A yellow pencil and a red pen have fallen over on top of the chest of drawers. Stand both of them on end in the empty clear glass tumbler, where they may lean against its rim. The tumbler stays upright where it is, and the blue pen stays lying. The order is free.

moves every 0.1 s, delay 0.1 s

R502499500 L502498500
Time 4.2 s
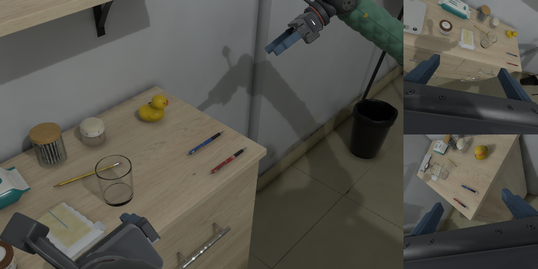C538 R542628494421555472498543590110e690665530 L464603319462561570575475562110e554652217

R497501492502497499500
R490505480505493497500
R483509470508490496500
R480512464509488495485
R479513463510487495500
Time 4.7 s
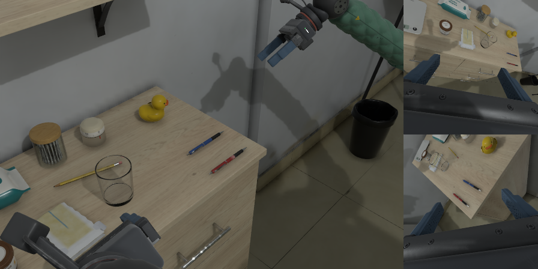C538 R537632485427561469490536593100e683664530 L464603319462561569574475562110e554652217

R479514463510486494485
R480514464510486494500
R480515463510486495485
R481516464510487495500
R481518465510487494485
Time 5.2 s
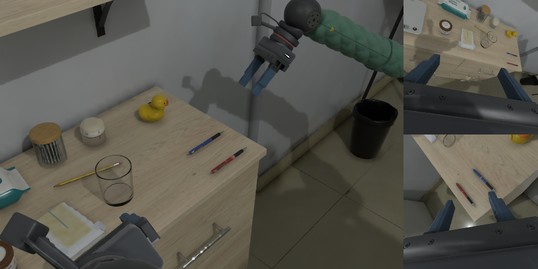C538 R524642462445576465466519592064e657658526 L464603319462561569574475562110e554652217

R481519466510486494500
R481521466510486495485
R482522469510487495500
R483526469510487495500
R485527473510487495500
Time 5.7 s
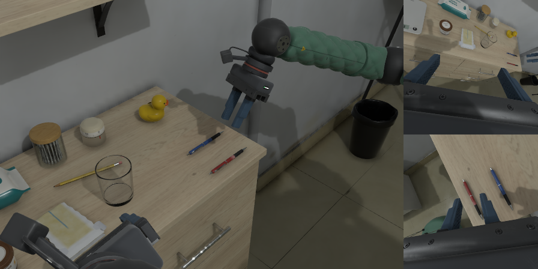C538 R514653446461586468447507584034e640653520 L464603319462561569574475562110e554652217

R488529477509488495500
R491527483508490496500
R493525488507491496497e480502484
R496521493505494497500
R498519495502496499500
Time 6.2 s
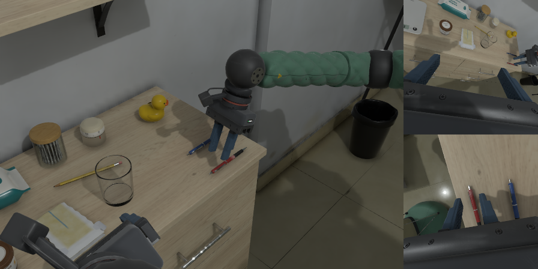C538 R507670436475594475431501572031e626652511 L464603319462561569574475562110e554652217

R500512498
R501505499
hold
hold
hold
hold
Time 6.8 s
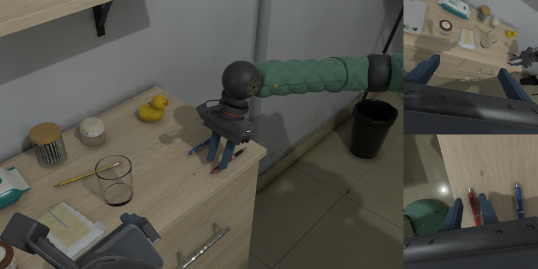C538 R507674435476594475430500571031e626653510 L464603319462561569574475562110e554652217

hold
R503496500
hold
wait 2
R501500500
R501501500501500500500
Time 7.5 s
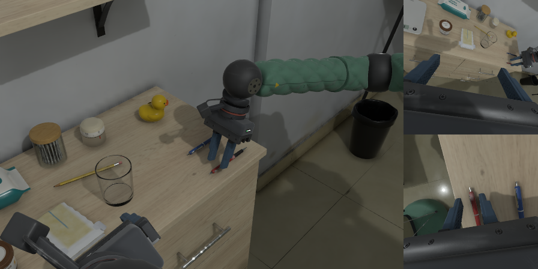C538 R507673435476594475430500571031e626653511 L464603319462561570574475562110e554652217

R501503500
R501503500500499500500
R501503500
R501503500
R501504500
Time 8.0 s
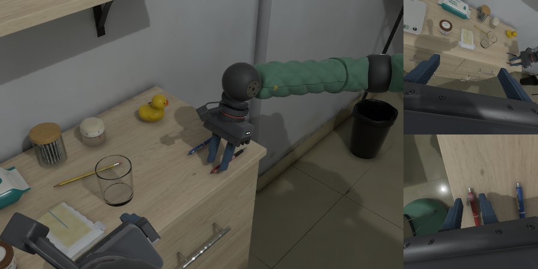C538 R507676435476594476429500571031e626654510 L464603319462561569574475562110e554652217

R501503500
R501503500501499500500
R501503500
R501503500500500500500
R502502500
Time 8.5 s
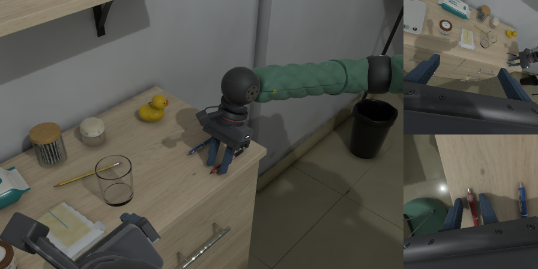C538 R507678435476594476428500570031e626654510 L464603319462561569574475562110e554652217

R502502500
R501498500
hold
hold
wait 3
R502498500500500500469
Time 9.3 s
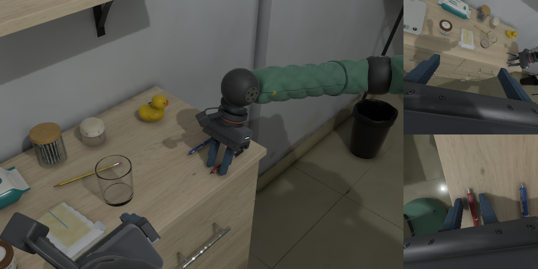C538 R507679435476594476429500570031e627655510 L464603319462561569574475562110e554652217

hold
R501499500
hold
R501498500
R501491500
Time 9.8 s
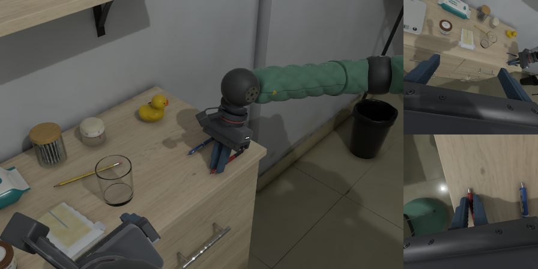C538 R507679435476594476429500570011e627655510 L464603319462561569574475562110e554652217

R501483500
R502473500
R502470500
R501479500
hold
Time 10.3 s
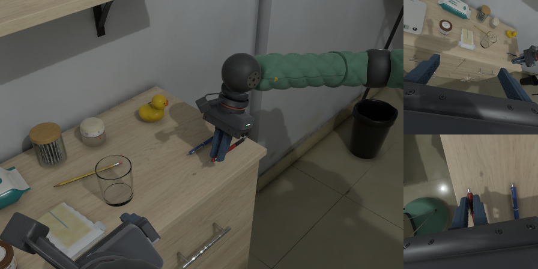C538 R507668435476594476429500570010e625650511 L464603319462561570574475562110e554652217

R501498500
hold
R500496499499500501500
R493483496497501504500
R484470493495502507500
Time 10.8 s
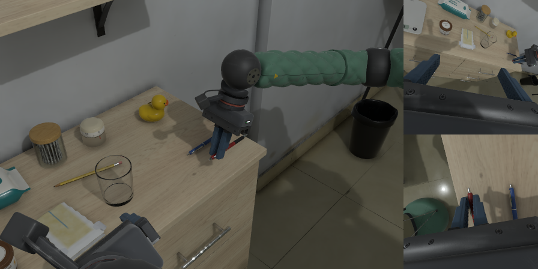C538 R505665435474593474429500570010e624649511 L464603319462561569574475562110e554652217

R472464488493503510500
R463465484492504512500
R458467482491504513500
R456468481490505514500e478508475
R455470481489505515500 L502498500
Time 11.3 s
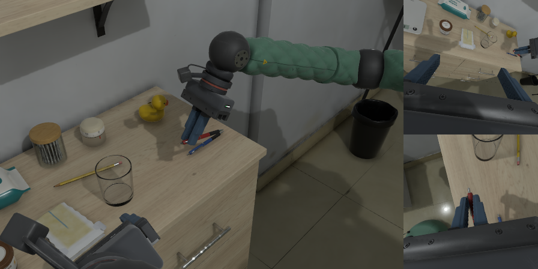C538 R487649427456583464434497575010e616647505 L464603319462561569574475562110e554652217

R454471480489505515500
R454473481489505515500
R455476481490505515500
R456477482490505516500
R457479482489505516500
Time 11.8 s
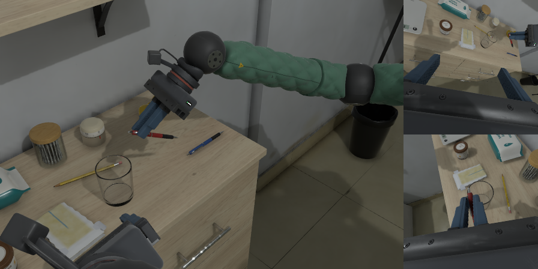C538 R462635417434560455441496581010e605651491 L464603319462561569574475562110e554652217

R459482483489505515500
R463485485490505513500e482513463
R469489487492504512500
R474492489493504511500
R480494492494503509500
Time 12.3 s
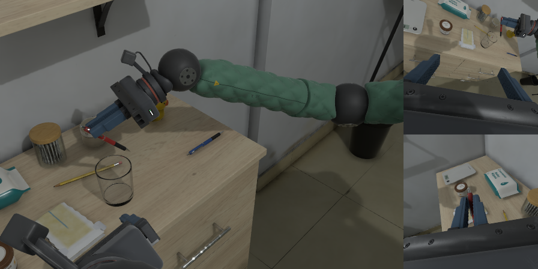C538 R441628408419534452448498586010e597657475 L464603319462561569574475562110e554652217

R485496494495502506500
R493498497
R499498499499501501500
R502498500
hold
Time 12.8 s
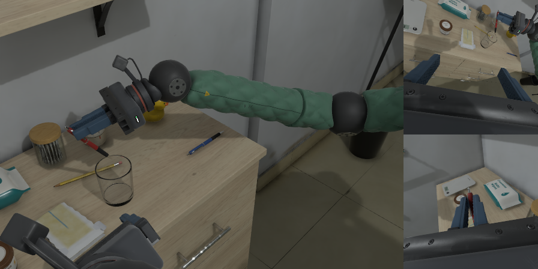C538 R435627406415525453451499587010e594659468 L464603319462561569574475562110e554652217

R502500500500500501500
R505510502499500503500
R508521503498500505500
R510526504497500507500
R511525504496499507500
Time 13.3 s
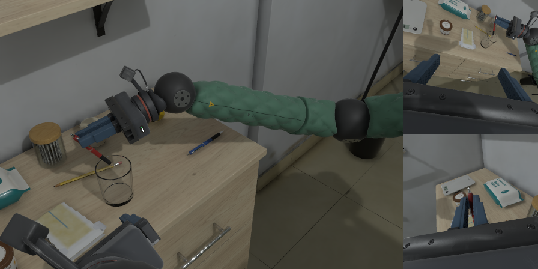C538 R437633407414519452451499587010e597664468 L464603319462561570574475562110e554652217

R511525505497499506500
R510522505497500505500
R508517503498500503500
R507515501
R505512501
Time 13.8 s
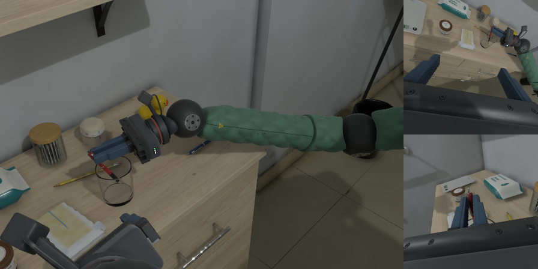C538 R441646409413510451451499587010e605677468 L464603319462561569574475562110e554652217

R504509501
R503504501
hold
hold
hold
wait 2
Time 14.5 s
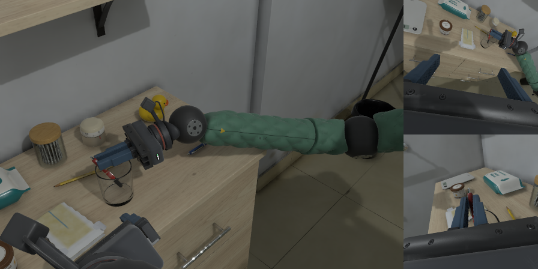C538 R442650410413510451451499587010e607679468 L464603319462561570574475562110e554652217

R501497499500500501500
hold
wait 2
R502498500500500500515
hold
hold
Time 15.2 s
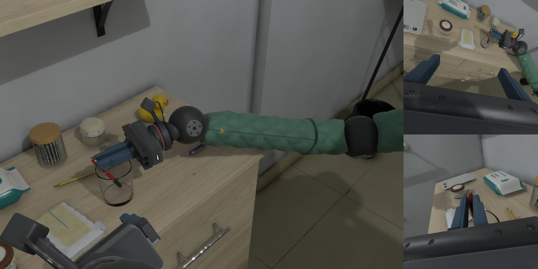C538 R442650410413509451451499587020e607679468 L464603319462561569574475562110e554652217

hold
R507493503500500499500
R515484509501500497500
R518479514504500493500
R518480516507500489500
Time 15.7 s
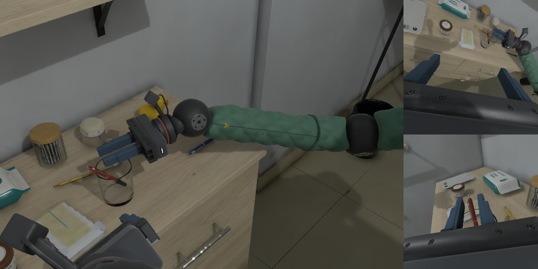C538 R445646412414513451451499587025e609679471 L464603319462561570574475562110e554652217

R514487519508500486503
R510491523509500484500
R504498525509500484500
R499504526509500483500
R495511523509500484500
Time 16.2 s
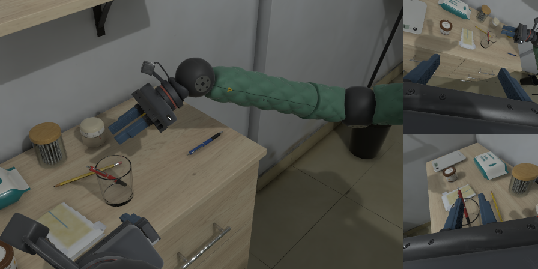C538 R450643425423546457451499587028e606661485 L464603319462561569574475562110e554652217

R492515522509500484500
R492520518509500484500
R492522514509500484503
R493524513509500484500
R494525511509500484500
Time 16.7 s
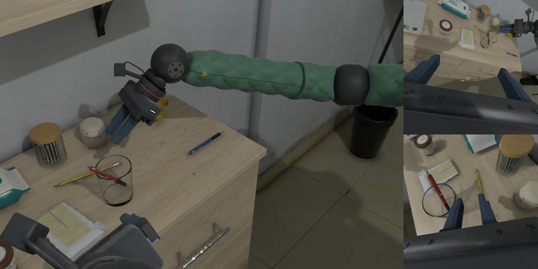C538 R445654434439571465450499587031e599648485 L464603319462561569574475562110e554652217

R495524509509500485500
R496522507508500486500
R499521505507500487500
R500518503507500489500
R500516502505500491500
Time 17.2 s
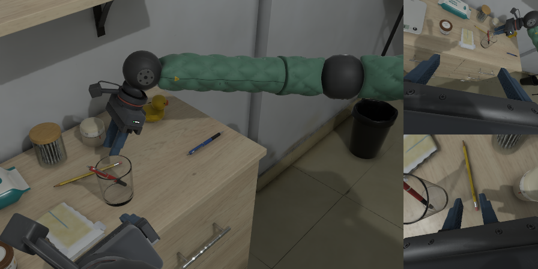C538 R442667438461589477450500587031e588636476 L464603319462561569574475562110e554652217

R500514501503500494500
R501511500502501497500
hold
R502499500
hold
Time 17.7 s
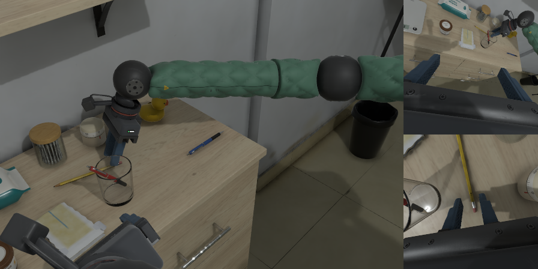C538 R441673439468593481450500587031e585633470 L464603319462561569574475562110e554652217

hold
R501504499500499500500e495503485
R501509498
R501510498
R501506500
R502504500
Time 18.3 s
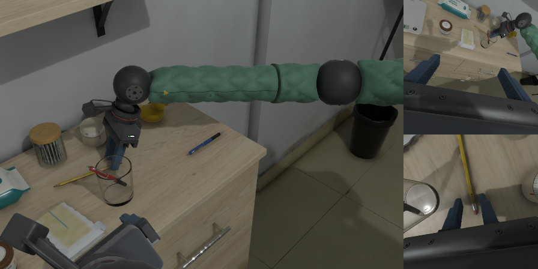C538 R441677438468593481450500586031e584635468 L464603319462561570574475562110e554652217

R502502500
hold
hold
R502498500501500501469
hold
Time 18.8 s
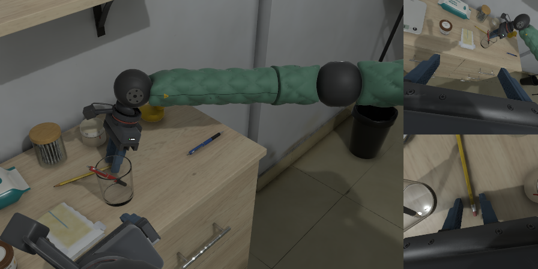C538 R441679438468593481450500586031e585636468 L464603319462561569574475562110e554652217

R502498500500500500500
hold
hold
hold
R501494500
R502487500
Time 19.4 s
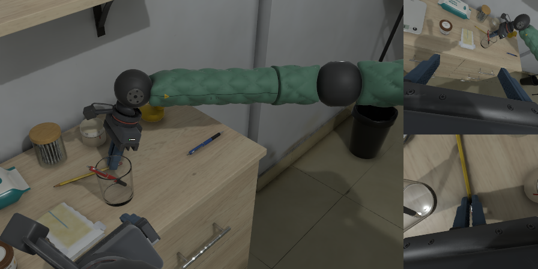C538 R441679438468593481450500586006e585636468 L464603319462561569574475562110e554652217

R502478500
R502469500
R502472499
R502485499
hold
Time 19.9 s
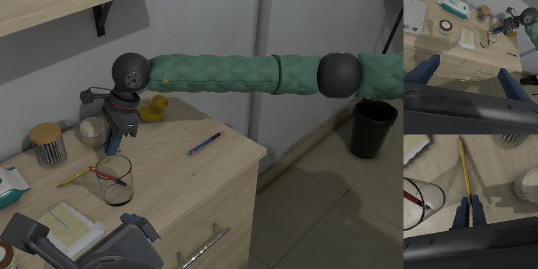C538 R441668438468593482450500586002e584631470 L464603319462561570574475562110e554652217

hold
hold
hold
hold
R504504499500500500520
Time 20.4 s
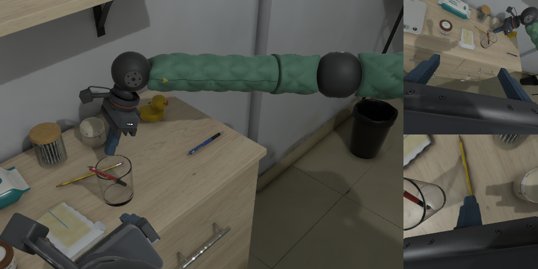C538 R441668438468593481450500586000e584630470 L464603319462561569574475562110e554652217

R504510499500501500532
R503512500
R502510500
hold
hold
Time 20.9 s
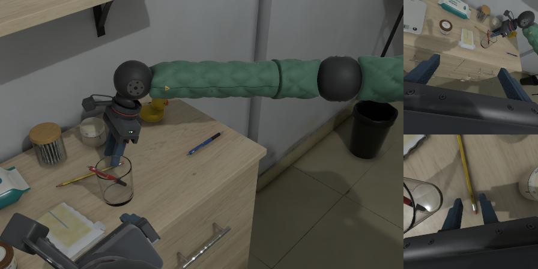C538 R442673438468593482450500587032e585633470 L464603319462561569574475562110e554652217

hold
R502498500
hold
R502499500
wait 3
R504504501499500500500
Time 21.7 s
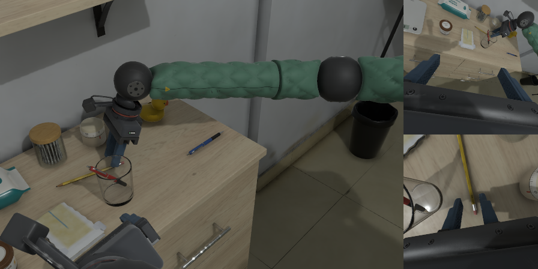C538 R442673438468593482450500587032e585634470 L464603319462561569574475562110e554652217

R505509502
R504510502
R502506501500500501500
R502504500
R502502500
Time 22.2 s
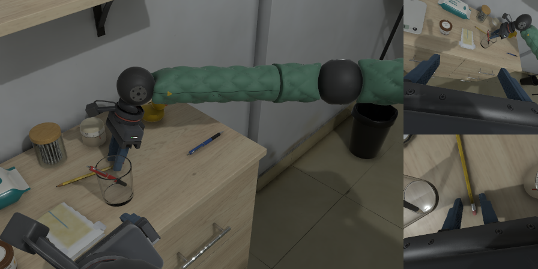C538 R443678439467593481450500587032e586636471 L464603319462561569574475562110e554652217

hold
hold
R502498499500500500468
hold
hold
